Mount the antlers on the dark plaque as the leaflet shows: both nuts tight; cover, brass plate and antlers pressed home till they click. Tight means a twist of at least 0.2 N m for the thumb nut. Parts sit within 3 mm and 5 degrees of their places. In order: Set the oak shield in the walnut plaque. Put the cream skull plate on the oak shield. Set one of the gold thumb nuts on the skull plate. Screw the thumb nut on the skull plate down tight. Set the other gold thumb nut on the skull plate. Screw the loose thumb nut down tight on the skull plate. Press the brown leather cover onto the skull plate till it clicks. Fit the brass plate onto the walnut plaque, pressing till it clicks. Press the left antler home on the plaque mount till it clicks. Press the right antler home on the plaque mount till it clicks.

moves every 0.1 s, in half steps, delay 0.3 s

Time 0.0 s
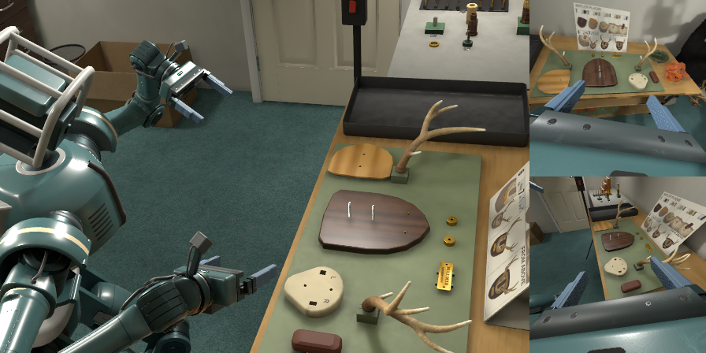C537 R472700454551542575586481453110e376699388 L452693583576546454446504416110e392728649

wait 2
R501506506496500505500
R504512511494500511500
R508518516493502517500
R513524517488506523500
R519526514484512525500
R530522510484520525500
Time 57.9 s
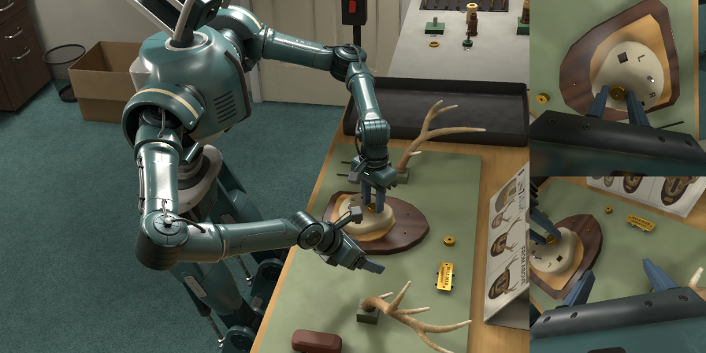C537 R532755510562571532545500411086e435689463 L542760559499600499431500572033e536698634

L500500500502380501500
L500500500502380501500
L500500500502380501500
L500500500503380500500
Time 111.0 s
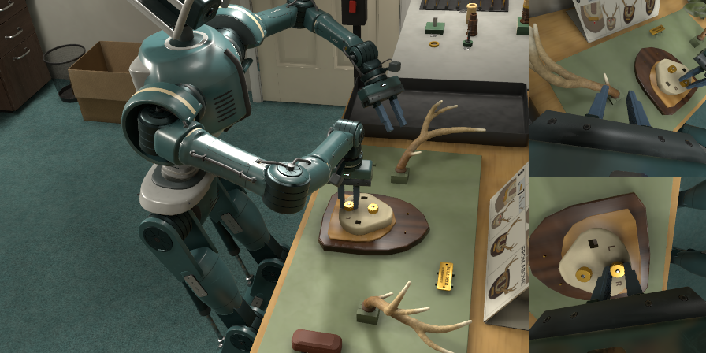C537 R527762562499600500402499519023e491692499 L565738612532571438411500454033e508691710

R498500499502376501500
R500500500500378500500e505484504
R500500500500378500500
R499500502502378501500
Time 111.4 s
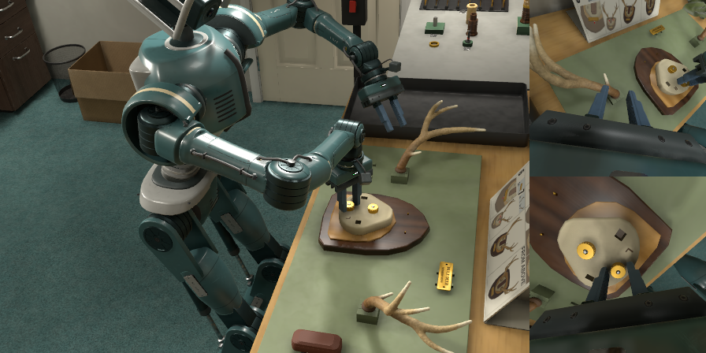C537 R527762562498600500416499446033e492690499 L565738612532571438411500454033e508691710

R500500500502378501500
R500500500503376500500
R500500500503376500500
R500500500502378501500
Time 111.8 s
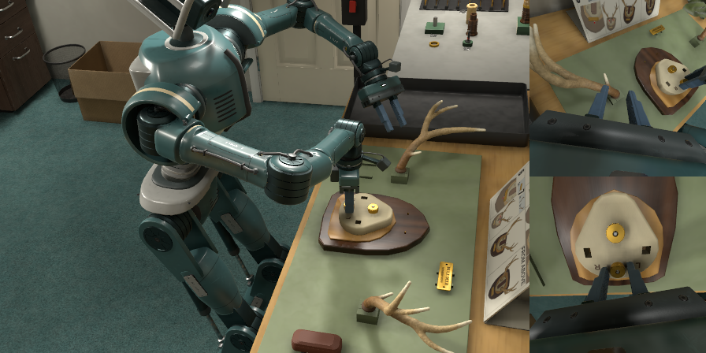C537 R527762562498600500501500400033e493688499 L565738612532571438411500454033e508691710

R500500500502378501500e503486502
R500500500502378501500
R500500500500378500500
R499500502503378500500
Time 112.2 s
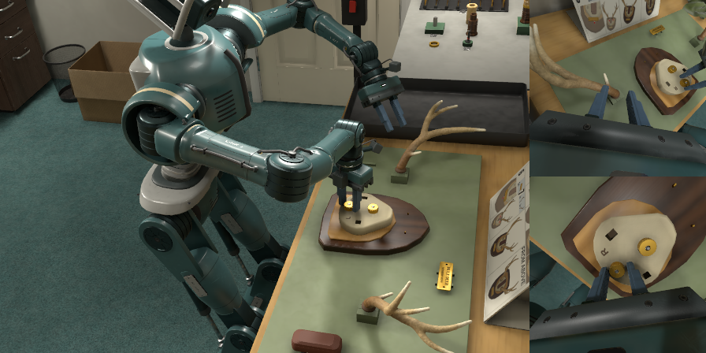C537 R527762562498600500579501439033e493686499 L565738612532571438411500454033e508691710

R499500502503378500500
R500500500502378501500
R501500498500378500500
R501500498500378500500
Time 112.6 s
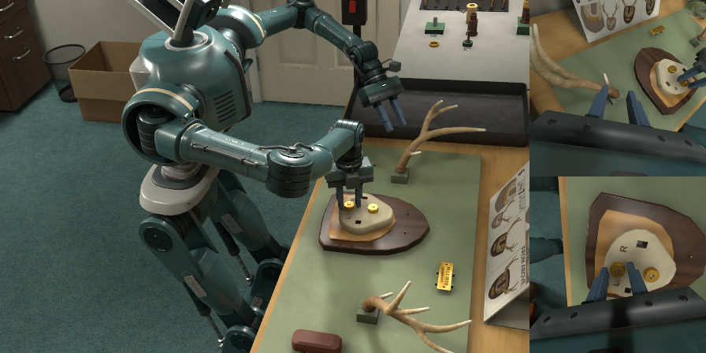C537 R527762562498600500597502523033e493684500 L565738612532571438411500454033e508691710

R500500500502376501500
R500500500502376501500e504488505
R500500500502378501500
R500500500502378501500
